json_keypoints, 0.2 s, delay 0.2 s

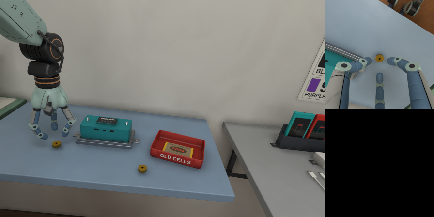R 469 -68 908, 0 0 -100, 10 99 0, 42, tips 0 -30 146, 25 14 147, -24 14 146. Camera -53 -348 1275, 90 -7 -44, -2 -99 12
{"arm": {"points": [469.7, -67.4, 1028.0, 466.1, -98.5, 908.1, 472.3, -36.9, 907.9], "thumb": [0.0, -30.5, 146.3], "index": [24.6, 14.4, 146.7], "middle": [-24.0, 14.0, 146.5]}}

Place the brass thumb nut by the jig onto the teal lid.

{"arm": {"points": [469.7, -68.6, 1006.2, 467.0, -92.9, 886.1, 472.1, -42.9, 886.4], "thumb": [0.0, -27.5, 145.7], "index": [19.9, 11.4, 145.2], "middle": [-19.5, 11.0, 145.4]}}
